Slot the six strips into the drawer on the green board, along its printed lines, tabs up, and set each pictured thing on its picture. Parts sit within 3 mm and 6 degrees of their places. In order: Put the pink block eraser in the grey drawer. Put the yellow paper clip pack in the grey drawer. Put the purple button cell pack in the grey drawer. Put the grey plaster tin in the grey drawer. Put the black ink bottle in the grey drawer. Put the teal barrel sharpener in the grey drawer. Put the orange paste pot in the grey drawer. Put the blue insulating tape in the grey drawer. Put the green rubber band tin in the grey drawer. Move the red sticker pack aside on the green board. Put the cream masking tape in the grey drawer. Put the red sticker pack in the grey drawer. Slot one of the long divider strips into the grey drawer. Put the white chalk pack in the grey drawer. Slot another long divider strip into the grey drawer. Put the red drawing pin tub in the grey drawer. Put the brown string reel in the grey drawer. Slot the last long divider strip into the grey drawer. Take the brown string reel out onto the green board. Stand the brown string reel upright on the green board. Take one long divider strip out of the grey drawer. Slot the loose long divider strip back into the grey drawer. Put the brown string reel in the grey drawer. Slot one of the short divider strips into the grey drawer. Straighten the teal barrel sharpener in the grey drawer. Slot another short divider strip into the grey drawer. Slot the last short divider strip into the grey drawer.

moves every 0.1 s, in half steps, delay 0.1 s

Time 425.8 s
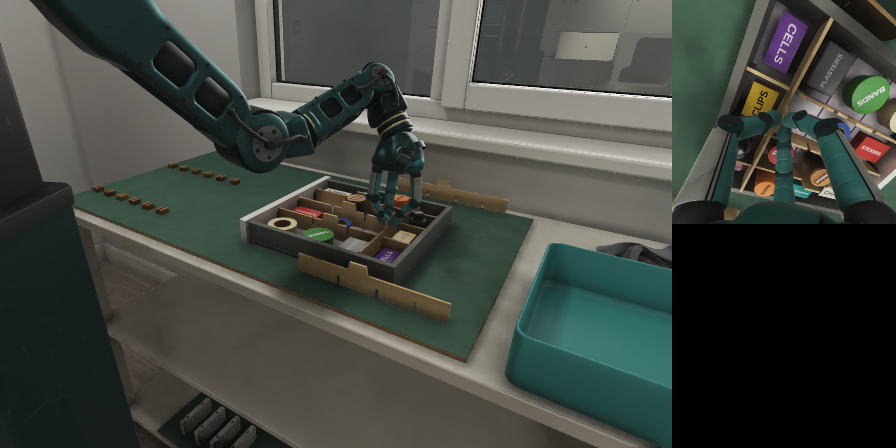C526 R525586430490599487417499556000t500488650i504503651m494504652e469541403

hold
hold
hold
R500504500t500508496i487493492m513492492
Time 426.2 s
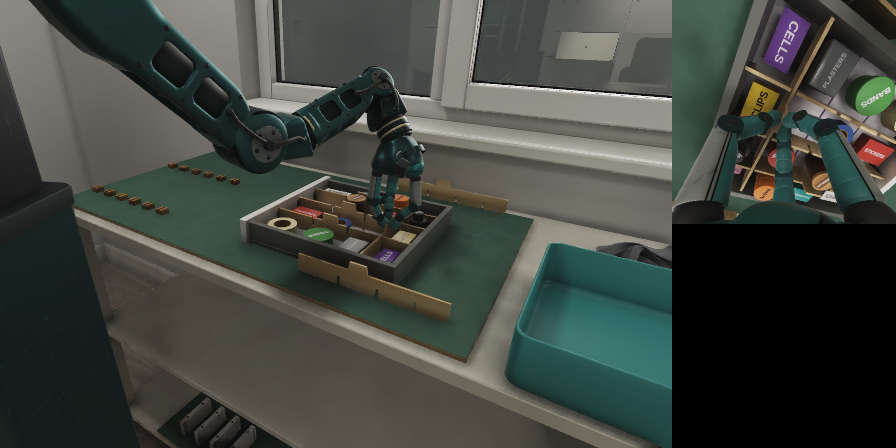C526 R525587430490599487417499556000t500488650i504503651m494504652e468541403

Rt500499500i499500500m501500500
Ri501500500m499500500
Rt500499500i501501500m499501500
Rt500499500i501501500m499501499
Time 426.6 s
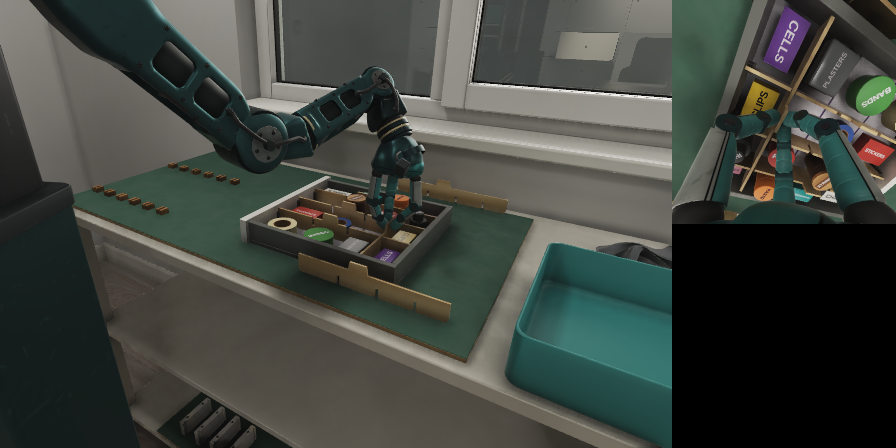C526 R525587430490599487417499556004t500486651i506504652m492505653e468541403

Rt500498500i502501500m499501499
Ri502501499
hold
Rt500501500
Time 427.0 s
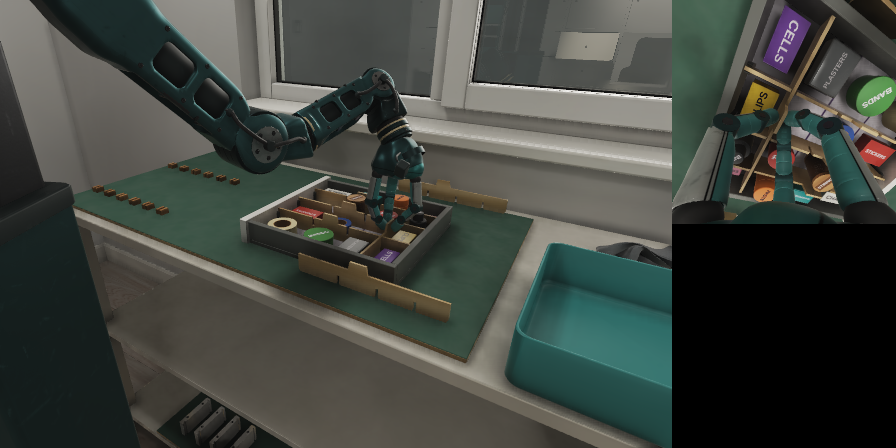C526 R525588430490599487417499556008t500484651i508505651m490505652e468541403

Rt500501500i504503500m496502500
R500498500t500500501i506503501m495503500
R500494500
R500486500t500499501m498501501
R500474500i502501501m499501501
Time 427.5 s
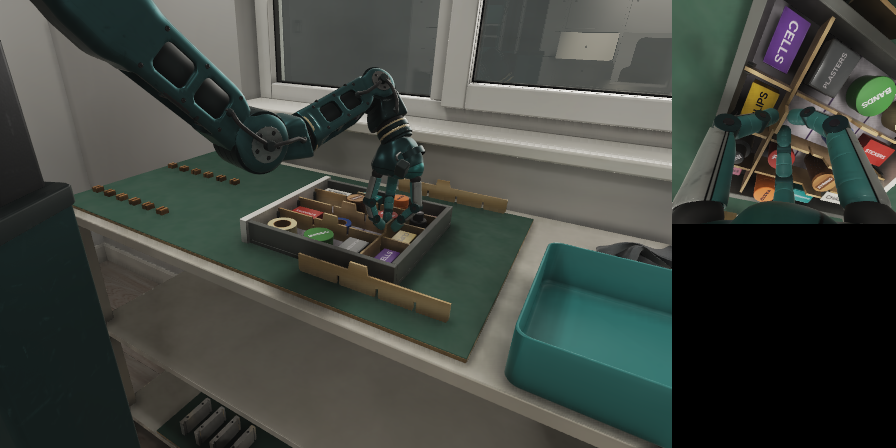C526 R525587430490599487417499556015t500484652i513508652m486508652e468541403

R500460500
R500448500
R500450500
R500464500
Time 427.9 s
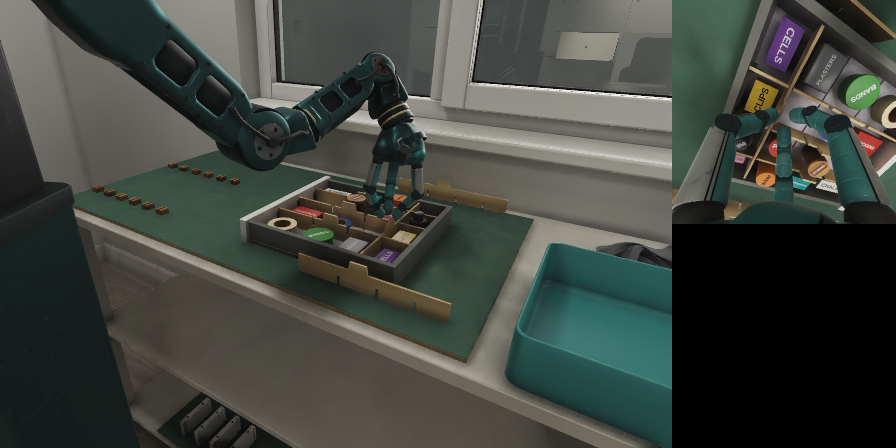C526 R525577430490599488417499556017t500483652i514508652m485508653e470540405

R500480500
R500492500
hold
hold
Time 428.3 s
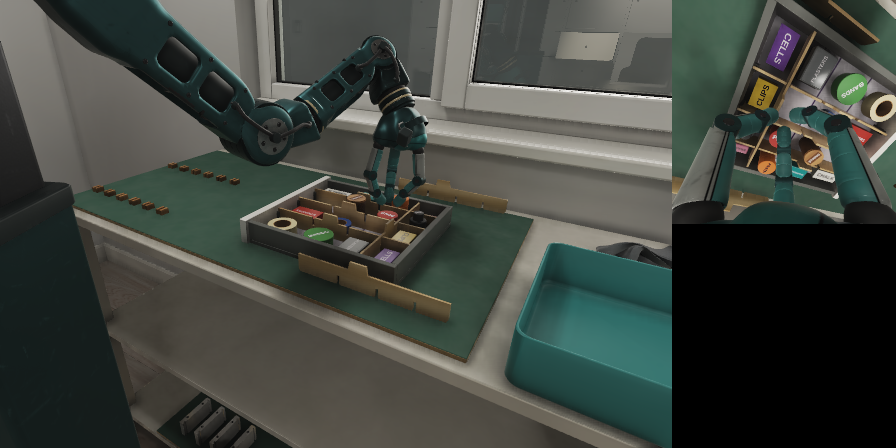C526 R525574430490599487417499556017t500483652i514508652m485508653e470539405

R500500510502504498500t500497500i503502500m497502500
R502500524505508493500t500491500i508505500m492504500
R501500550512516484500t500486500i512507500m488507500
R503500574519524477500t500483500i515509500m485508500
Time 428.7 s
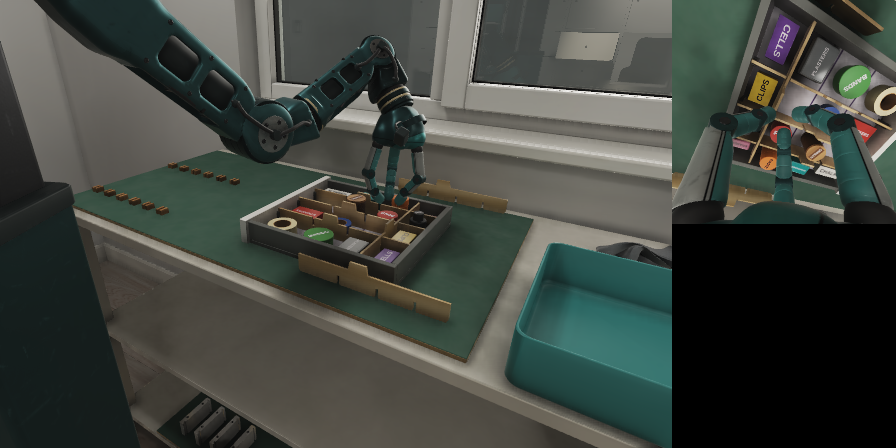C526 R525575435494599492421501561032t500475652i521512652m479512652e470538407

R500500593525532476500t500484500i515509500m485509500
R497500600529534477500
R491500602534534481500
R487500601536532482500i502501500
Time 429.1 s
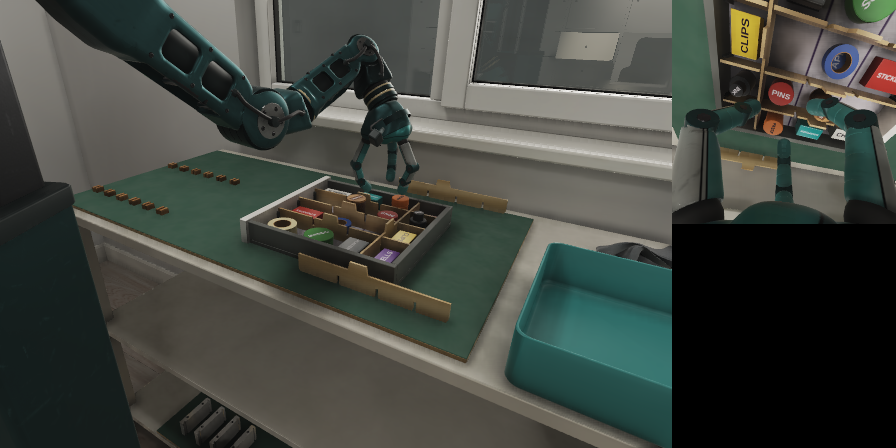C526 R525575455510599511437498578065t500459652i535520652m465520653e467534414

R484500595535530489500
R483500588533526493500
R487500563526518496500
R493500535516510498500
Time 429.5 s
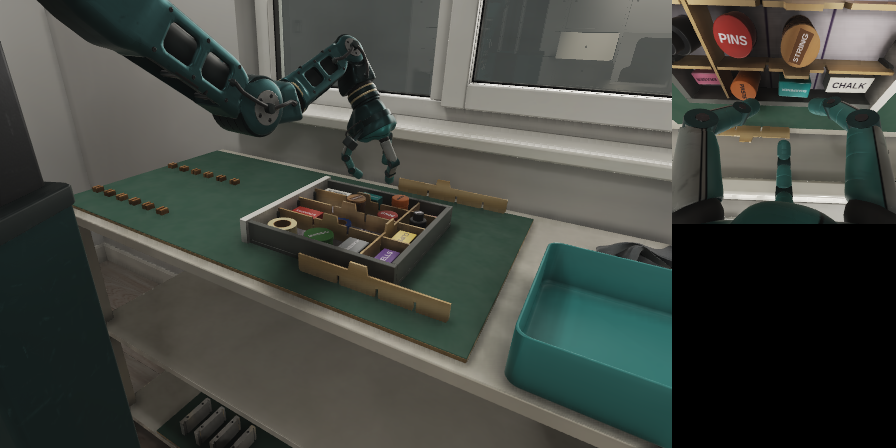C526 R522575473520594529451484586066t500459652i536521652m464521652e465531419

R496500515
R499500504502502500500
hold
hold
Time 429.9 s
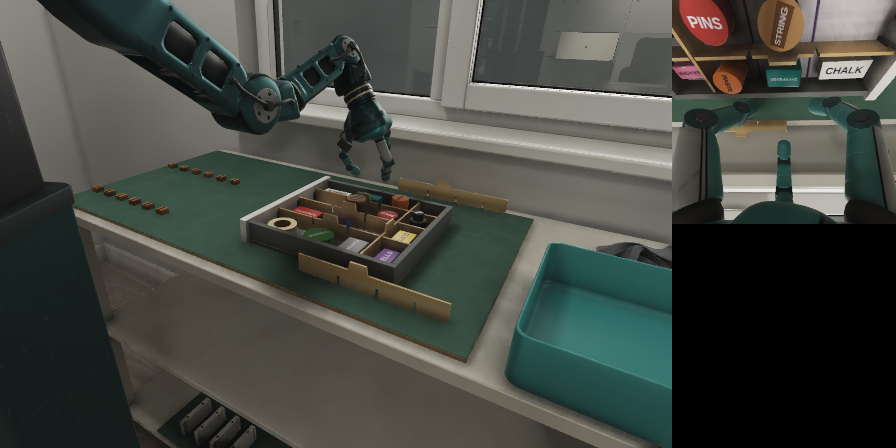C526 R522575475521593531453481586066t500459652i536521652m464521652e464531419

R500508500
R500516500
R500530498
R502540498
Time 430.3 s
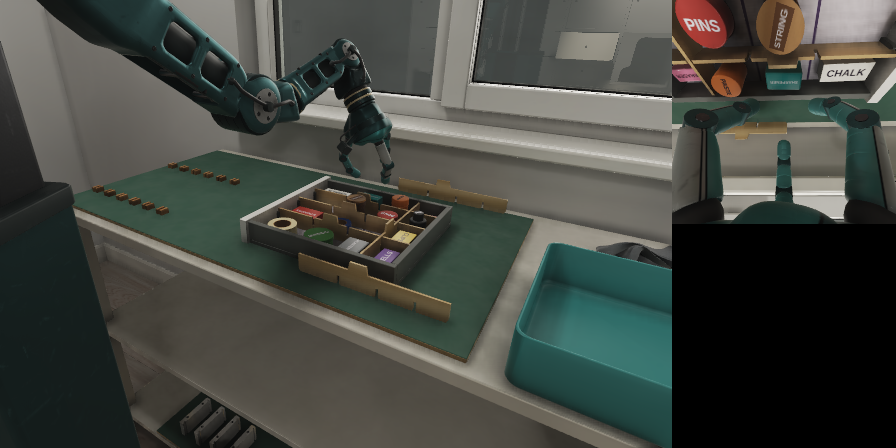C526 R522579475521593531453481586066t500459652i536521652m464521652e464532419

R502546498
R500544500
R500538500
R498530500
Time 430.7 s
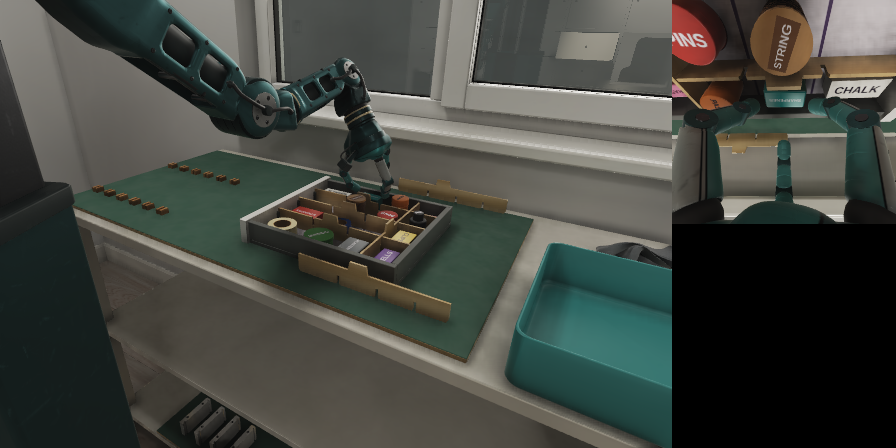C526 R522587475521593531453481586066t500459652i536521652m464521652e464533418

R500518500
R500510500
R500504500
hold
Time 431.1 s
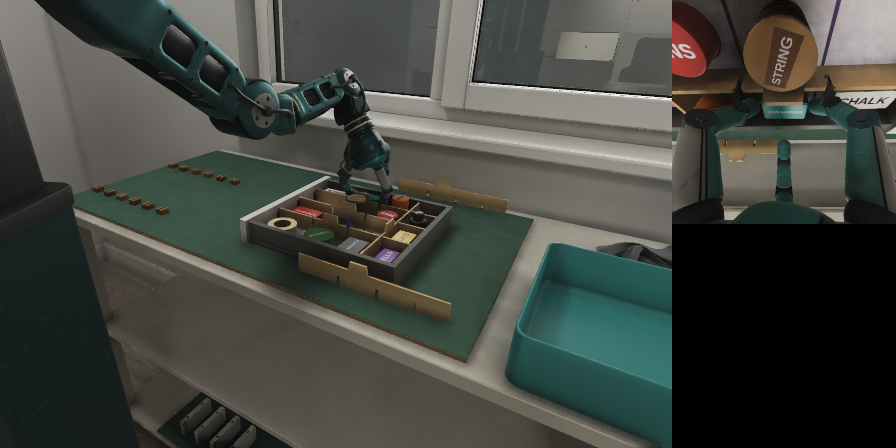C526 R522590475521593531453481586066t500459652i536521652m464521652e464533418

hold
Rt500504500i496498501
hold
Ri496498501
Ri495497500
Ri494497500
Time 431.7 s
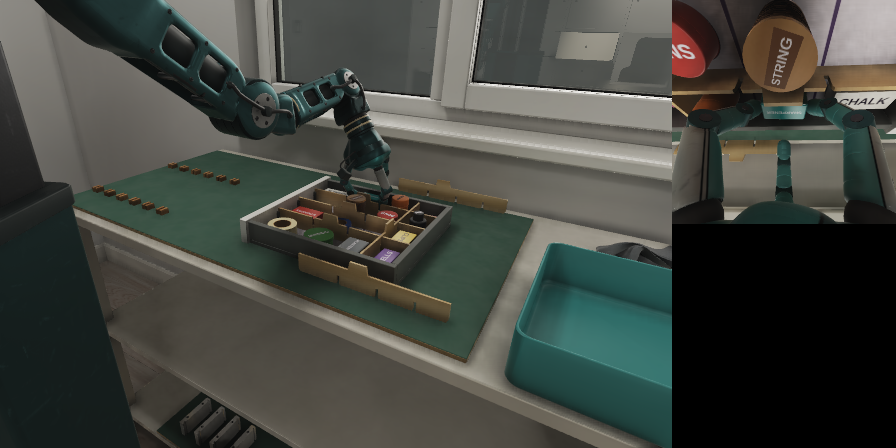C526 R522590475521593531453481586061t500462652i533519654m464521652e463533418

Rt500502501i494497499
Rt500503501
Rt500504501
Rt500505500
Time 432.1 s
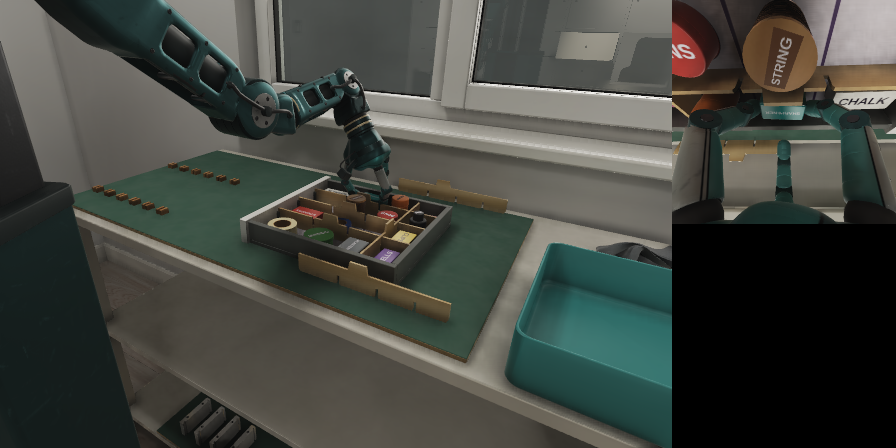C526 R522589475521593531453481586060t500462653i530518654m464521652e463533418

Rt500506498
Rt500505498
hold
hold
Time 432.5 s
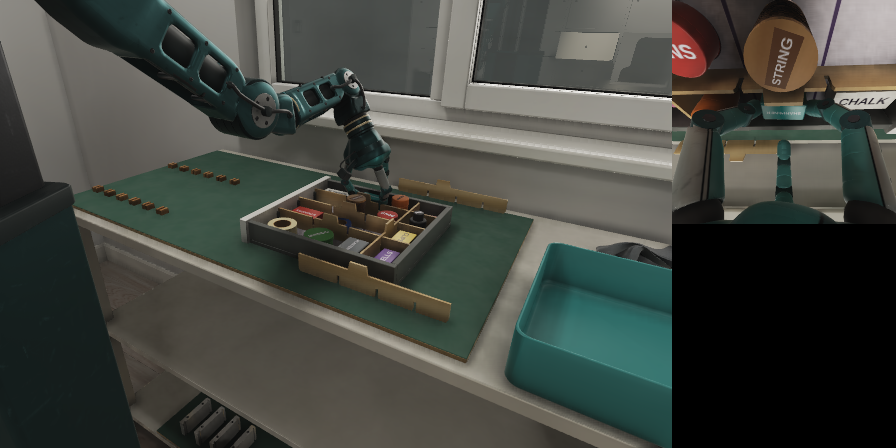C526 R522590475521593531453482586059t500464653i531518654m464521652e463533418

R498500498502498500500
R497500496502496500500
R497500494500496502500
R497498494500496502500
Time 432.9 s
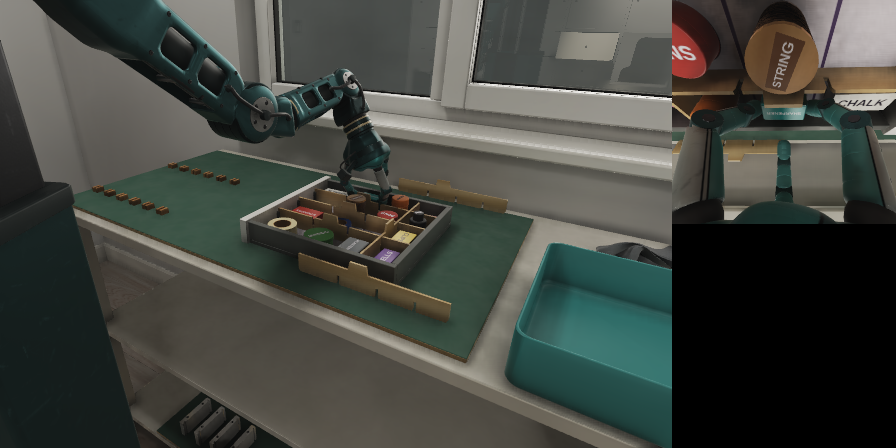C526 R522589474520592532452481585059t500464653i531518654m464521652e463534417

R497498496
hold
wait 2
R498500498
R497502496500498500500
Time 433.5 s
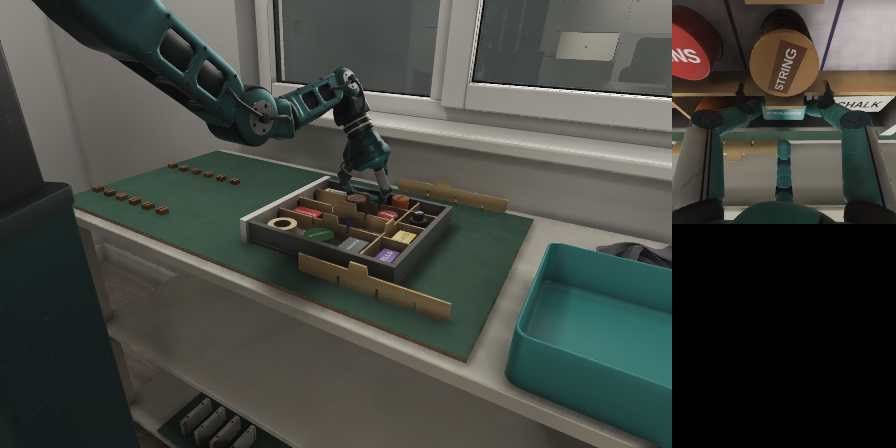C526 R521589474519592533451480585059t500464653i531518654m464521652e463535416

hold
R500502498
R500502500
hold
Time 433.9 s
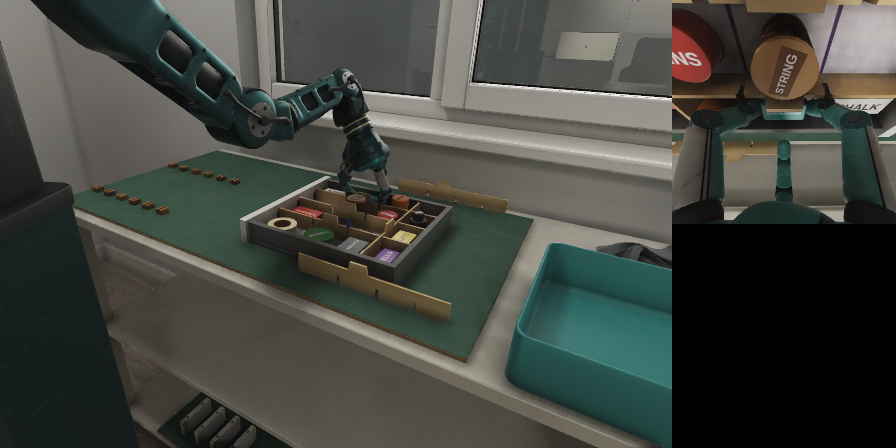C526 R521590474519592533450480584059t500464653i531518654m464521652e462536416

hold
Rt500499500i497499500
Rt500501500i499500500
Rt500499500i501500500m499501500
Rt500499500i502501500m498501500
Rt500498500i502501500m497502500
R500500500t500497500i503501500m497502500
R500496500m499501500
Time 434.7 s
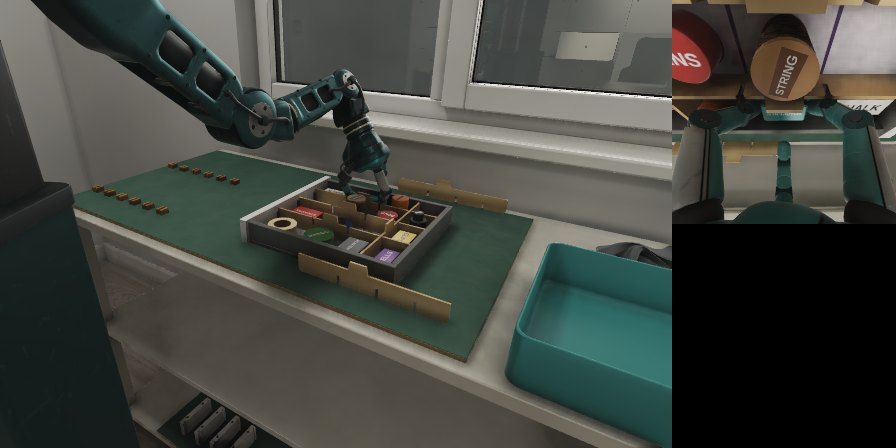C526 R521590474519592533450480584065t500461653i534520654m462522652e463536416

R500488500t500498500i503502499m501499500
R500476500i502501499m503498500
R500460500i501500499
R500440502
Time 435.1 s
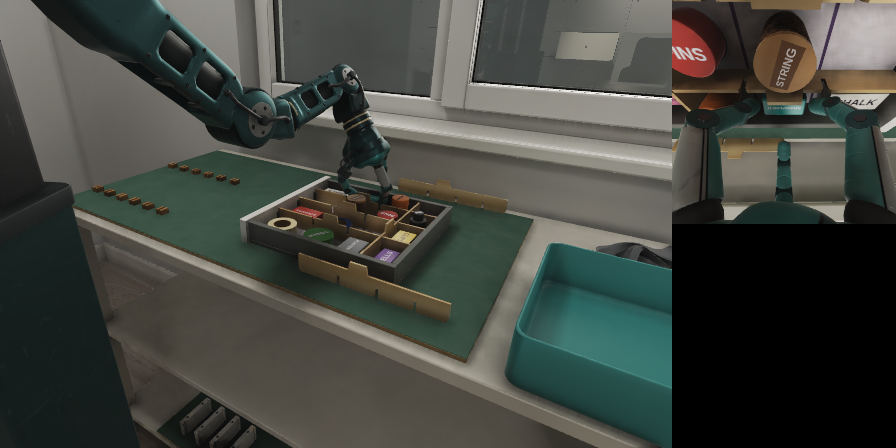C526 R521585473519592533450480584067t500459653i536521653m463521653e463535416

R499428496498498498500
R495448466493488493500
R490480433488478488500
R486504409484472486500
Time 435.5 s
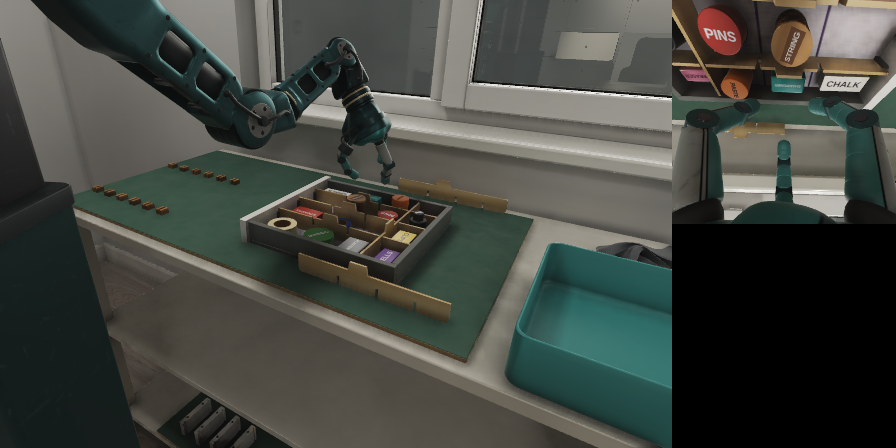C526 R520575467521593531443486581066t500459653i536521653m464521653e461539413

R483508401483470484500
R480510404482470485500
R479508414482472487500
R485504440487480492500
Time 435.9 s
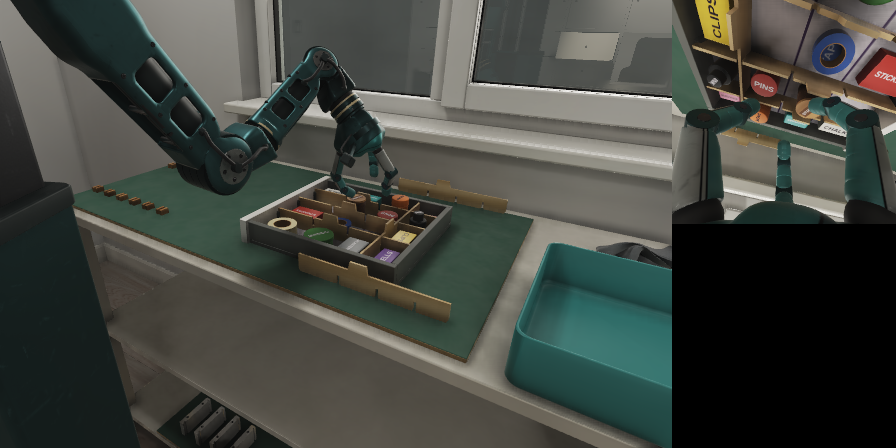C526 R516576448525594524427502568066t500459653i536521653m464521653e453552399

R491504465493488495500
R496502486
hold
hold
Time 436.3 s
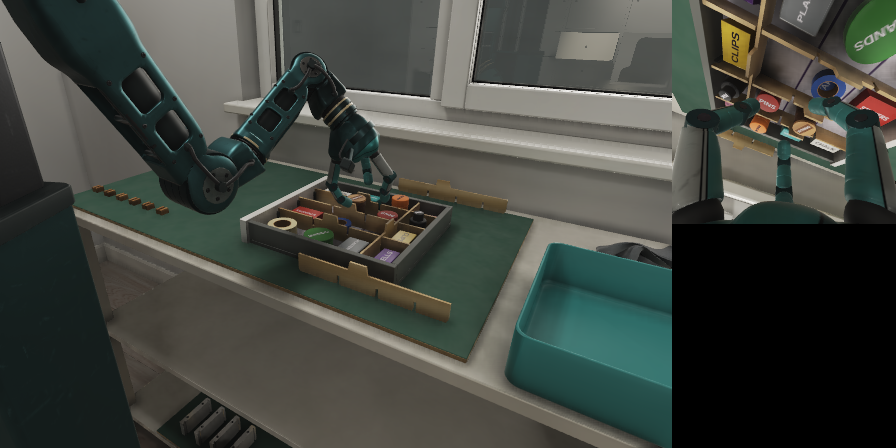C526 R515577443526594523423506564066t500459653i536521653m464521653e450554395

hold
R500502500
Re498492498
Re495484495
Re493478493
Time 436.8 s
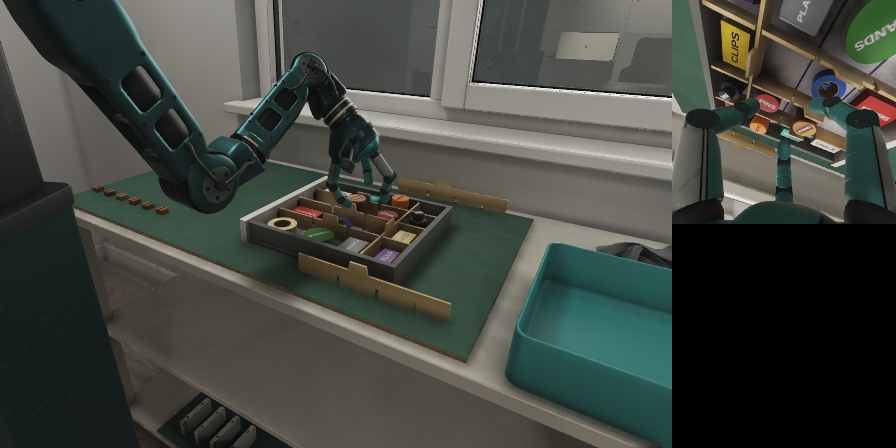C526 R515577443526594523423506564066t500459653i536521653m464521653e450553395

Re493474491
Re493470491
Re493466491
Re493466491
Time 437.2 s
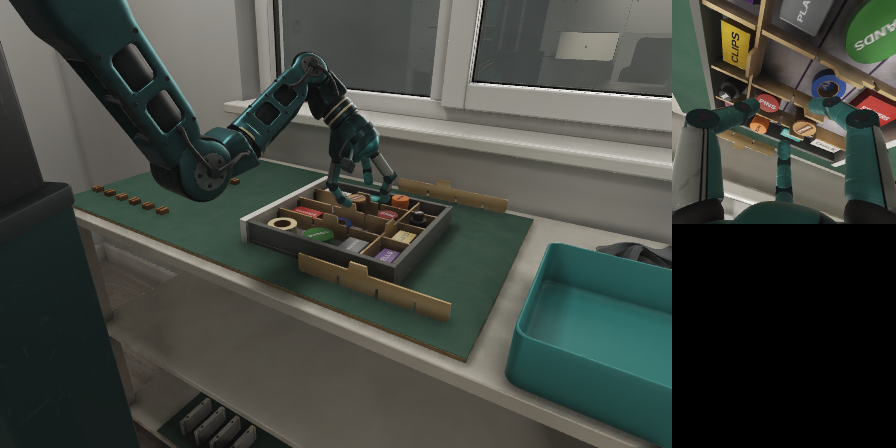C526 R515577443526594523423506564066t500459653i536521653m464521653e448547393

Re493470493
R500500500e495476495
R500498500e497484496
hold
